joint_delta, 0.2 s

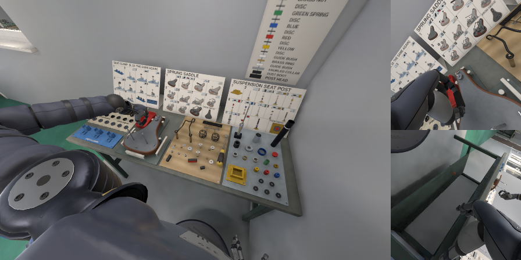R joints -50 12 -5 100 125 -31 135, 229 -163 702, 95 -2 -30, -5 97 -22, 96, tips 15 -12 123, 21 106 124, 4 106 125, -13 107 122, -28 104 102. L joints 89 103 -109 110 57 -41 34, 405 557 935, -3 10 -99, -98 -22 1, 20, tips 14 -22 124, 15 -71 125, 6 -45 63, -10 -43 56, -22 -42 51. Torso joints 739. Head 32 49. Camera 117 41 1448, 56 35 -75, 52 -85 0

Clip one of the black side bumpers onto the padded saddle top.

R500500500500500499500500t500500500r500500500 L494556527470593517366485t504464486i506536485m500500500r500500500l501500501
